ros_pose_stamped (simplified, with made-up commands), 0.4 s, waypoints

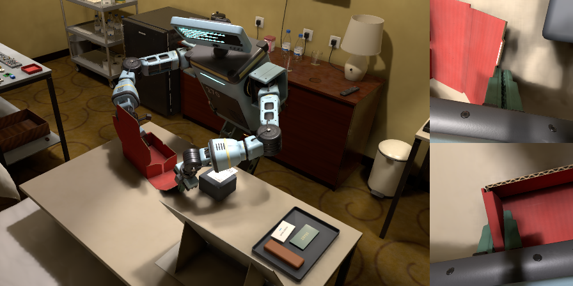R 486 -126 24, -41 4 -91, 8 100 0, 9. L 557 247 19, -2 -38 -93, 7 92 -38, 3. Base. Camera 1335 1268 1109, -57 -60 -56, -74 67 3
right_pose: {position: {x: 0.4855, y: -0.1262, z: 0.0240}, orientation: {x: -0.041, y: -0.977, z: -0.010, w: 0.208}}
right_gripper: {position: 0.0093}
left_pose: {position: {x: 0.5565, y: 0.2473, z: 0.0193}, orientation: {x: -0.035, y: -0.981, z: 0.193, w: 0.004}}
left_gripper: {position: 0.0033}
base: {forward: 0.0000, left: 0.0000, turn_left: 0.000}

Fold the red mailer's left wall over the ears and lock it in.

right_pose: {position: {x: 0.4826, y: -0.1267, z: 0.0148}, orientation: {x: -0.041, y: -0.971, z: -0.009, w: 0.234}}
right_gripper: {position: 0.0067}
left_pose: {position: {x: 0.5547, y: 0.1965, z: 0.0302}, orientation: {x: -0.033, y: -0.981, z: 0.192, w: 0.004}}
left_gripper: {position: 0.0090}
base: {forward: 0.0000, left: -0.0002, turn_left: -0.001}
